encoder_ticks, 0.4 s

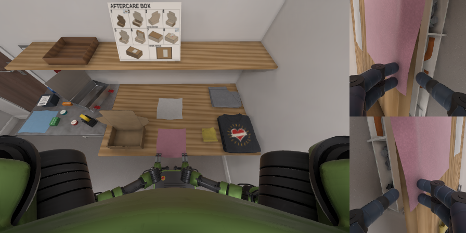R joints -67 -26 88 -16 -57 75, 283 -75 -5, 82 0 -57, 57 0 82, 25, tips 0 -21 145, 12 21 147, -12 21 147. L joints -59 -31 91 -16 -52 68, 282 125 -5, 82 0 -57, -57 0 -82, 24, tips 0 20 145, 12 -21 147, -12 -21 147. Torso joints 786. Base. Head 0 60. Camera 97 0 975, 50 0 -87, 0 -100 0
1283,1756,3048,1861,1396,2905,25,0,-21,145,12,21,147,-12,21,147,1382,1693,3078,1861,1453,2821,24,0,20,145,12,-21,147,-12,-21,147,786,0,0,2048,2049,2731

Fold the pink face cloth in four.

1184,1757,3019,1767,1400,3062,14,0,-16,145,12,14,147,-12,16,147,1255,1692,3053,1763,1450,3008,12,0,15,145,12,-15,146,-12,-15,146,786,0,0,2048,2047,2731
